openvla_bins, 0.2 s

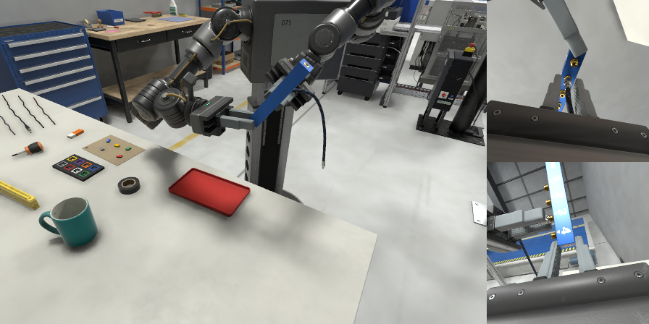R 18 -86 580, 89 20 -41, -45 53 -72, 24. L 66 -129 569, -45 53 -72, 67 73 12, 21. Camera 560, 3 -82 -57

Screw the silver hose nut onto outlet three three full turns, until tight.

128 128 128 128 128 128 0 128 128 128 131 126 130 62
